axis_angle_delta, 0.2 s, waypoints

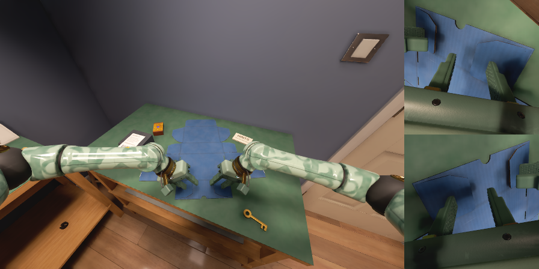R 425 -71 35, 0 53 -85, -1 85 53, 46. L 425 42 35, 0 -53 -85, -1 85 -53, 46. Base. Camera 163 -2 542, 74 -2 -68, -2 -100 0

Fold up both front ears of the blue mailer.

right position: 0.0 -0.7 1.5; rotation: -1.00 0.04 0.00 1.5; gripper: 4.6
left position: 0.0 0.7 1.5; rotation: 1.00 0.00 0.00 1.5; gripper: 4.6
base: 0.0 0.0 0.0
